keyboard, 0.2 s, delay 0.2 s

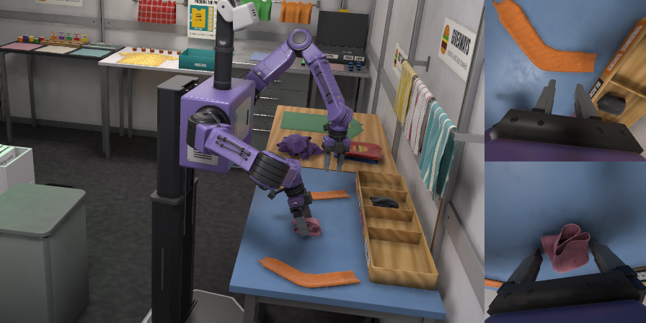R 276 889 1669, 38 92 -10, 23 0 97, 94. L 392 776 1928, 0 100 1, 99 0 11, 38. Base. Camera 1709, 2 37 93, 100 -6 0

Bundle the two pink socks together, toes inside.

R> f1 x15
